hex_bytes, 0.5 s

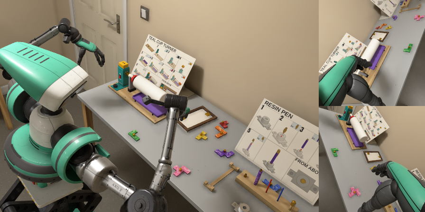R 97 753 856, 0 100 -1, 22 0 98, 96, tips 15 -9 124, 21 103 125, 4 102 126, -12 103 122, -28 102 104. L -303 753 1304, 0 100 -1, -99 0 -12, 96, tips 15 12 123, 21 -101 126, 4 -107 125, -13 -107 121, -28 -104 102. Base. Camera 1068, 4 61 79, 100 -6 0

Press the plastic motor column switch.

done
